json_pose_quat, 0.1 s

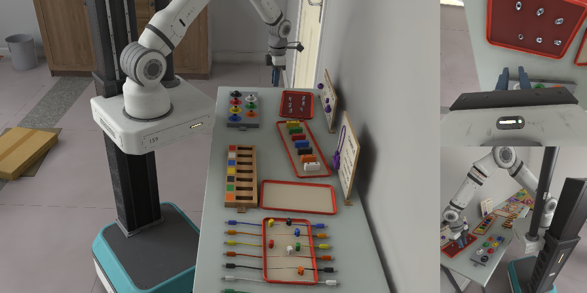R 30 575 82, 0 -1 -100, 88 -47 1, 20. Base. Camera 1222 -523 846, -68 47 -56, 57 82 0
{"arm": {"position": [0.030, 0.575, 0.082], "rotation": [0.005, 0.858, 0.514, -0.002], "gripper": 0.020}, "base": [0.000, 0.000, 0.000]}

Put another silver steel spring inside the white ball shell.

{"arm": {"position": [0.067, 0.621, 0.081], "rotation": [0.003, 0.858, 0.514, 0.001]}}
